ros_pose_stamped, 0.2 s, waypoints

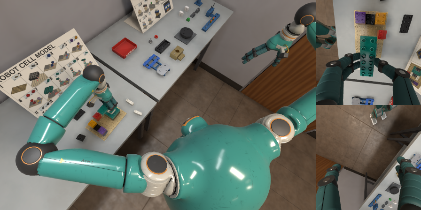R 333 -383 344, 1 0 -100, 40 92 0, 126, tips 0 -75 146, 12 74 147, -12 74 147. L 408 333 144, -1 -4 -100, 78 63 -3, 25, tips 0 19 144, 12 -23 146, -12 -23 146. Base. Camera 26 295 875, 38 -24 -89, -32 -94 12
right_pose: {position: {x: 0.3332, y: -0.3830, z: 0.3444}, orientation: {x: 0.206, y: 0.979, z: 0.001, w: 0.005}}
right_gripper: {position: 0.1261}
right_thumb: {thumb_x: 0.0000, thumb_y: -0.0749, thumb_z: 0.1456}
right_index: {index_x: 0.0115, index_y: 0.0736, index_z: 0.1467}
right_middle: {middle_x: -0.0115, middle_y: 0.0736, middle_z: 0.1467}
left_pose: {position: {x: 0.4081, y: 0.3332, z: 0.1437}, orientation: {x: 0.431, y: 0.902, z: -0.019, w: 0.005}}
left_gripper: {position: 0.0249}
left_thumb: {thumb_x: 0.0000, thumb_y: 0.0191, thumb_z: 0.1442}
left_index: {index_x: 0.0115, index_y: -0.0229, index_z: 0.1461}
left_middle: {middle_x: -0.0115, middle_y: -0.0229, middle_z: 0.1462}
base: {forward: 0.0000, left: 0.0000, turn_left: 0.000}

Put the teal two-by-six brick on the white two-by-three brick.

right_pose: {position: {x: 0.3334, y: -0.3830, z: 0.3440}, orientation: {x: 0.206, y: 0.979, z: 0.001, w: 0.004}}
left_pose: {position: {x: 0.4081, y: 0.3311, z: 0.1387}, orientation: {x: 0.431, y: 0.902, z: -0.019, w: 0.005}}
left_gripper: {position: 0.0097}
left_thumb: {thumb_x: 0.0000, thumb_y: -0.0127, thumb_z: 0.1276}
left_index: {index_x: 0.0115, index_y: 0.0036, index_z: 0.1359}
left_middle: {middle_x: -0.0115, middle_y: 0.0035, middle_z: 0.1361}
base: {forward: -0.0001, left: 0.0001, turn_left: 0.000}
